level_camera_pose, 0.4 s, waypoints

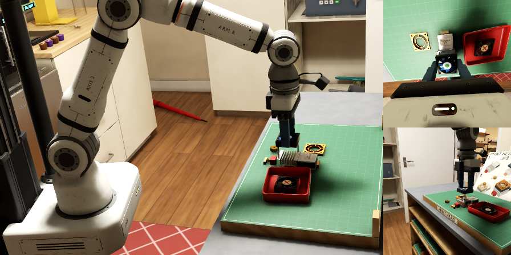R 163 580 1151, 0 100 0, -35 0 -94, 49. Camera 685, -5 42 91, 99 12 0
R541645538500600500465500406049

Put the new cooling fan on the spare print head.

R541646538500600500465500406039
